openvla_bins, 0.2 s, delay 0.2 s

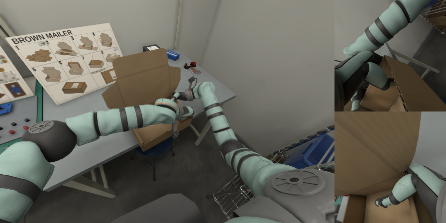R -16 -49 596, -83 48 -27, -43 -25 87, 62, tips 12 2 105, 18 77 106, 4 76 105. L 83 29 573, 0 34 94, -88 44 -16, 21, tips 13 -26 103, 16 -59 105, 3 -59 104. Base. Head -22 40. Camera 1295, 8 -63 -77

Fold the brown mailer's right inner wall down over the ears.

128 128 128 128 128 128 194 128 128 128 128 128 128 128 128 128 128 128 128 128 128 128 118 128 132 129 129 128 128 128 129 128 128 128 128 128 128
